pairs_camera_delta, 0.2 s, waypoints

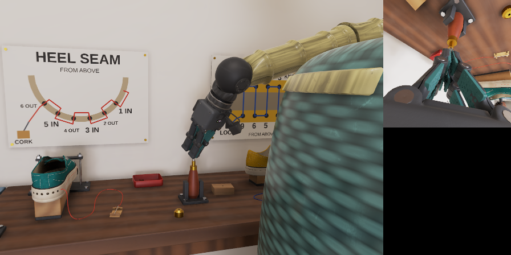R 1 55 812, -42 76 49, -67 10 -73, 2. Camera 315, 2 -99 -14

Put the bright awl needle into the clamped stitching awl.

position x=-1 y=+2 z=+1 grip=-2
